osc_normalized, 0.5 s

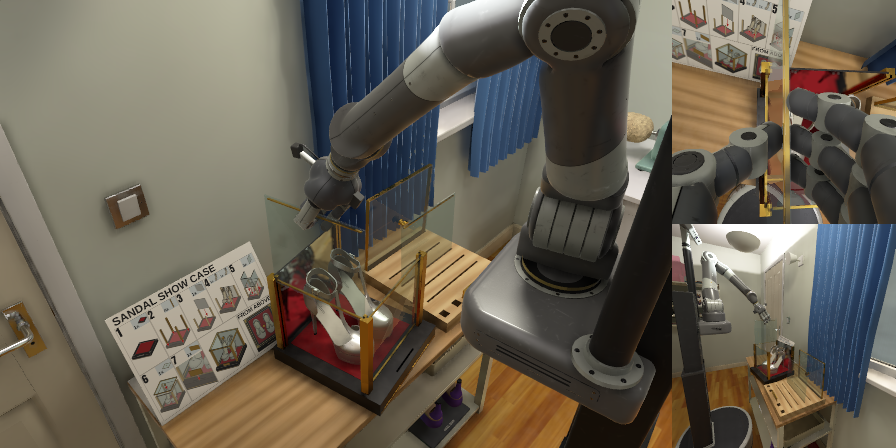R 524 109 1221, 52 -7 -85, 5 -99 11, 0, tips 0 -12 175, 30 11 178, 0 10 178, -30 9 178. Base. Camera -90 733 1814, 54 -61 -57, -77 -64 -4

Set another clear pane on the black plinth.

[0.003, 0.028, -0.365, -0.041, -0.008, 0.000, 1.00, 0.000, 0.000, 0.000, 0.000, 0.000, 0.000, 0.000, 0.000, 0.000, 0.000, 0.000, 0.000, 0.000, 0.000, 0.000]
